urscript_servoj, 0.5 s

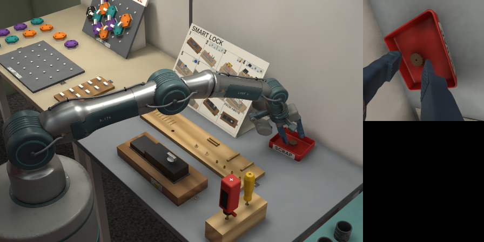R joints 30 77 34 3 47 -78, 784 -425 34, 34 -15 -93, -66 66 -35, 42. Torso joints 249. Camera -527 -959 1158, 63 49 -61, 61 -79 -1
servoj([0.5239, 1.3487, 0.5899, 0.0519, 0.8184, -1.3590])
rq_move(137)
set_torso([0.249])

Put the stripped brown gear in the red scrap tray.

servoj([0.5416, 1.0527, 0.9546, 0.0655, 0.7517, -1.3878])
